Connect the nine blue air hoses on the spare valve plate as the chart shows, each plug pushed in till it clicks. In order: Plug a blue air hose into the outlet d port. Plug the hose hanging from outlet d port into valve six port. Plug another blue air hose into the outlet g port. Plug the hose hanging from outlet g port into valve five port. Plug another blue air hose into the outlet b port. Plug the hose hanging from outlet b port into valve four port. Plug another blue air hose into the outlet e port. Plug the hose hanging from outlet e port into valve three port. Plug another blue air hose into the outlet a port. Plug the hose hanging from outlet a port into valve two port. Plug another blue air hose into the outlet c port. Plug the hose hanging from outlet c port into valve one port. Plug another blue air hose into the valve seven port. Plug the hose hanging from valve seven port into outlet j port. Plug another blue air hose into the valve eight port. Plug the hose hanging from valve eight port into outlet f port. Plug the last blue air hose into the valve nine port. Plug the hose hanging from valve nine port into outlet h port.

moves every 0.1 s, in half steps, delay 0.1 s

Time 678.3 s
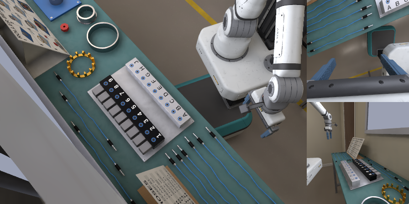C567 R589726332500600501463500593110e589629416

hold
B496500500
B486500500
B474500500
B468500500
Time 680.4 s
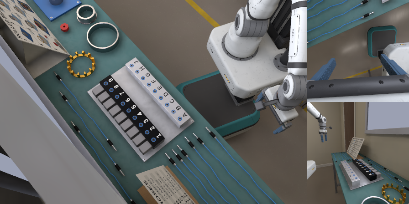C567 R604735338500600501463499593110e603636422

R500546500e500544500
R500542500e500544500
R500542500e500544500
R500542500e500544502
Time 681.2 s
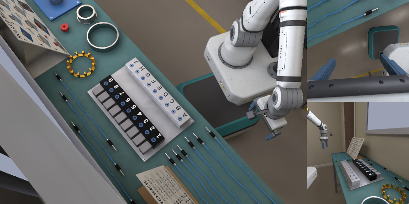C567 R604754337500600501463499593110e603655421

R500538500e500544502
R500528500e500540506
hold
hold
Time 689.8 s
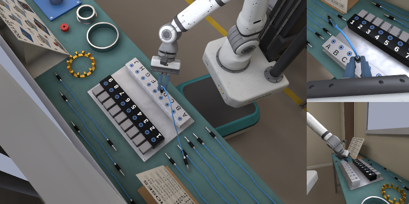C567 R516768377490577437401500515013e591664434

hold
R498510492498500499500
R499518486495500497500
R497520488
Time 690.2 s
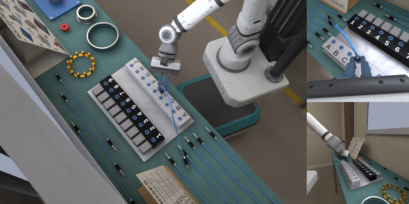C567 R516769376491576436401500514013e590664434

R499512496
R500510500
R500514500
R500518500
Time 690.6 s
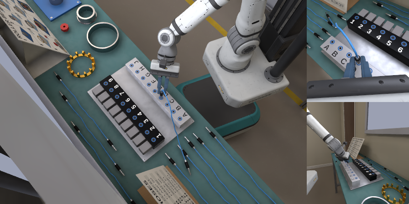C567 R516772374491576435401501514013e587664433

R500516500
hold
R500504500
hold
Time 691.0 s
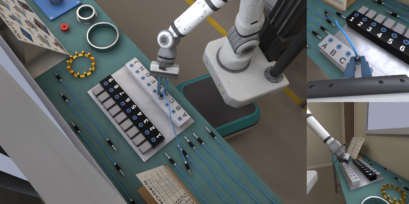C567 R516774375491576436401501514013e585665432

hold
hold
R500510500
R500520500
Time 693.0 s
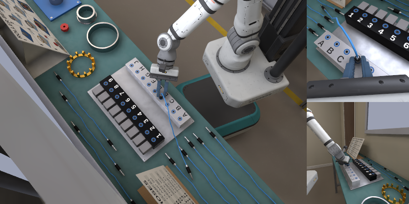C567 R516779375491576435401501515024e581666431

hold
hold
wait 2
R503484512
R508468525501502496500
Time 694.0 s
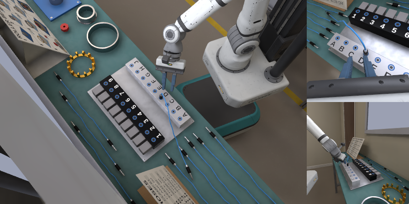C567 R525772379494576436405516528025e592664435

R565500432500560434500
R550500419501560432500
R534500415503560431500
R526500415503562431500
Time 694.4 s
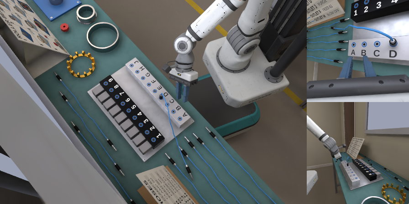C567 R537771365503577437441552561025e597663435

R522500416506562433500
R518502417508562432500
R512504415510562432500
R505506412512562433500
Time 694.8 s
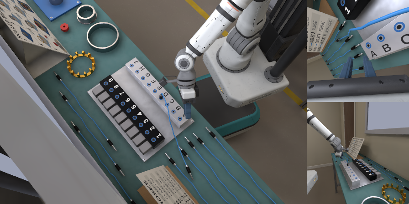C567 R542772349512577438502563578025e591664428

R500506411514562433500
R496510408516562432500
R488514404516562434500
R484518401519560435500
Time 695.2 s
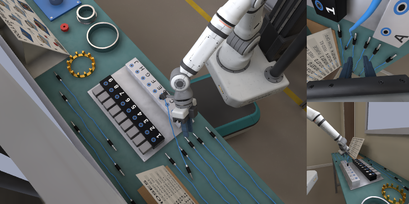C567 R541774330521576439561539569025e581668417

R486524404518554442500
R491532414515544453500
R499536436509528471500
R505536462503512487500
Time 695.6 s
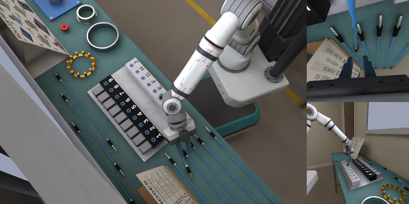C567 R539779312528575440589503545025e571675403

R504524483
hold
hold
hold
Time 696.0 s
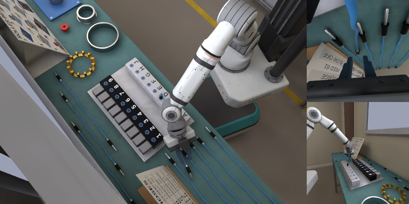C567 R540783309529574440590500543025e569678397

hold
R506514490500502500500
R512528481
R516542471500502500500
R513542470
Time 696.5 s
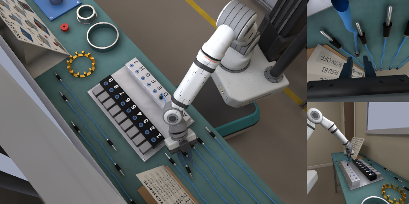C567 R541787306528574439591500542025e568679395

R512534474
R508524482
hold
R501504498
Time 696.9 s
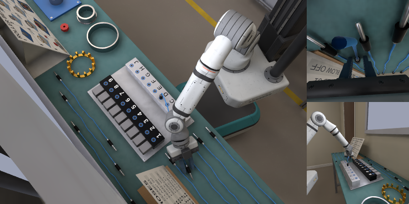C567 R543793302528574439591500541025e566683389

hold
hold
R501504498500500500475
hold
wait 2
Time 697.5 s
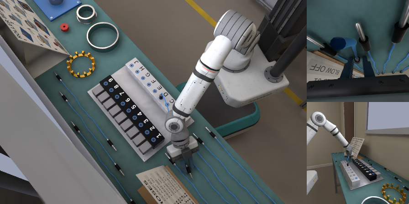C567 R543793302528574439591500542017e566683389

hold
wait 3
R496486507
R488468517505502503500
R470444536514502505500
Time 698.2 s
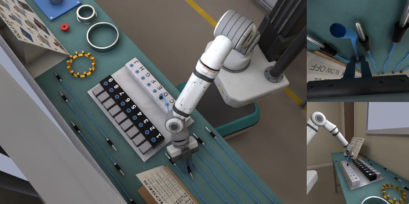C567 R543793302528574439591500541012e567683390

R451430553527502508500
R433424568542502510500
R421422580553504516500
R413424588561506520500
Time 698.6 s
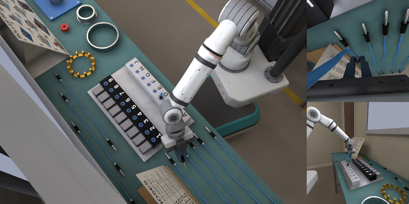C567 R534779312524584452592497540012e570677398

R406428594567506522500
R399442599572506523500
R392460605575508527500
R389478610573508527500
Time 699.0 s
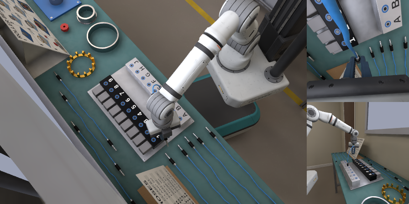C567 R516765330510599493593494535012e569677400

R387488611571508528500
R389496608568506526500
R392500605562506526500
R403504597553504522500
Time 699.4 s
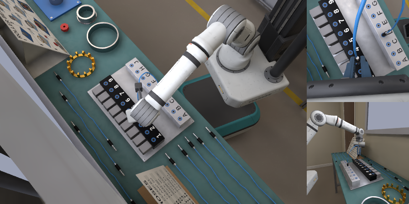C567 R493762352493591540596496527012e560684393

R418512582541502516500
R449526552525500510500
R479536524514500505500
R498528507
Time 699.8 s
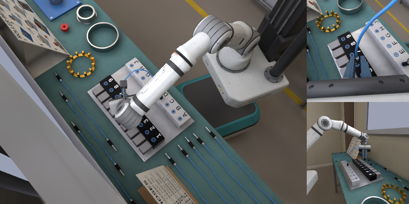C567 R476765369484574565597500525012e551692390

hold
hold
hold
hold
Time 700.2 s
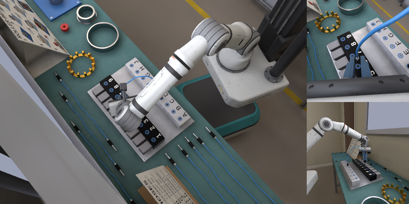C567 R476768369483573566597500525012e551693389

R499506494
R497514488500500502500
R497516488
R499512496
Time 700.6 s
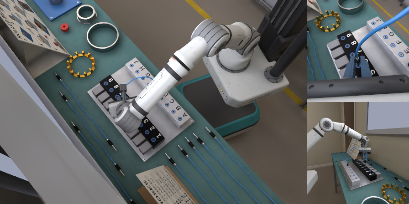C567 R476769368483573566597500525012e550694388

R500510500
R500512502
R500516500
R502516500
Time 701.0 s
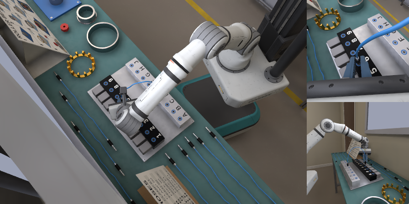C567 R476772367483573566597500525012e549695387

hold
R500504500
hold
hold
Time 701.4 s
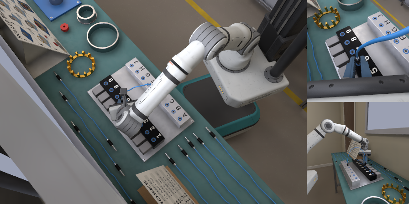C567 R476774367483573567597500525012e549696387

hold
R500510500
R500520500
R500526500
R500528500
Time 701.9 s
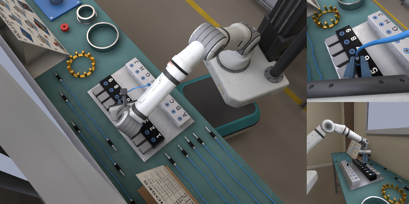C567 R476776367483573566597500525012e549696387

R500530500
R500534500
hold
hold
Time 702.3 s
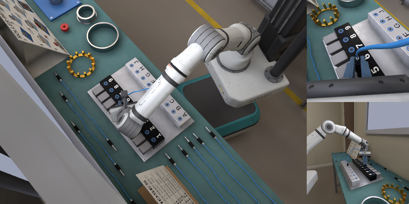C567 R476779367482572567597501525012e548698386

R502508500
R502498500
R502496500
hold
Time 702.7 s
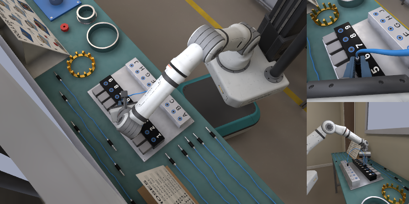C567 R476779367483573567597500525012e548697386

hold
R502496500500500500514
R502496500500500500513
hold
hold
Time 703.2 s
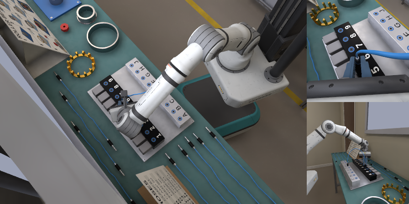C567 R476779368483573566597500525017e548697386

hold
hold
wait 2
R503486487
R512470472501498498500
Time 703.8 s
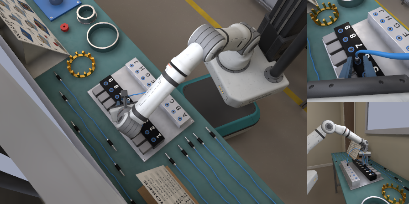C567 R476779367483573566597500525025e548697386

R535462458505484486500
R561466454508466473500
R588480455513446460500
R601492460516434451500
